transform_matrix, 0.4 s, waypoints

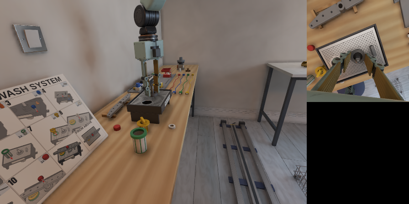R 676 -398 919, 0 0 -100, -49 -87 0, 51. Base. Camera 426 307 1162, 31 -87 -39, -95 -30 -7
matrix: 0.871 -0.492 0.001 0.676 -0.492 -0.871 -0.002 -0.398 0.002 0.001 -1.000 0.919; gripper: 0.051
base: 0.000 0.000 0.000

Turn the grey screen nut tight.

matrix: 0.388 -0.922 -0.001 0.676 -0.922 -0.388 -0.002 -0.399 0.001 0.001 -1.000 0.918; gripper: 0.048
